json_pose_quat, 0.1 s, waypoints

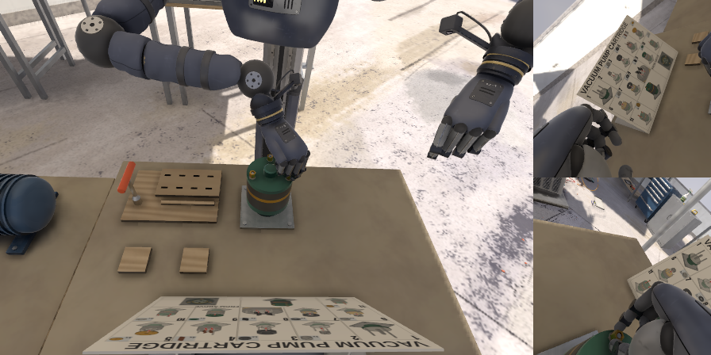R 407 120 998, 1 3 -100, 56 83 3, 0, tips 14 36 124, 17 58 125, 7 44 63, -10 41 56, -22 42 51. L 418 370 1150, 1 -1 -100, -91 42 -1, 15, tips 17 -26 106, 17 -68 108, 7 -44 74, -10 -40 66, -21 -39 59. Base. Camera 865 143 1490, -65 -11 -75, -23 97 6
{"right": {"position": [0.407, 0.120, 0.998], "rotation": [0.002, 0.291, 0.957, 0.014], "gripper": 0.000, "thumb": [0.014, 0.036, 0.124], "index": [0.017, 0.058, 0.125], "middle": [0.007, 0.044, 0.063], "ring": [-0.010, 0.041, 0.056], "little": [-0.022, 0.042, 0.051]}, "left": {"position": [0.418, 0.370, 1.150], "rotation": [0.002, -0.537, 0.843, -0.004], "gripper": 0.015, "thumb": [0.017, -0.026, 0.106], "index": [0.017, -0.068, 0.108], "middle": [0.007, -0.044, 0.074], "ring": [-0.010, -0.040, 0.066], "little": [-0.021, -0.039, 0.059]}, "base": [0.000, 0.000, 0.000]}

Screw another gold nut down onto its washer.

{"right": {"position": [0.408, 0.121, 0.998], "rotation": [0.011, 0.667, 0.745, 0.011], "thumb": [0.018, 0.050, 0.119], "index": [0.018, 0.043, 0.120], "middle": [0.007, 0.045, 0.062], "ring": [-0.010, 0.043, 0.056], "little": [-0.021, 0.041, 0.051]}, "left": {"position": [0.418, 0.371, 1.150], "rotation": [0.002, -0.531, 0.848, -0.003], "thumb": [0.017, -0.026, 0.107]}, "base": [0.001, 0.000, 0.000]}
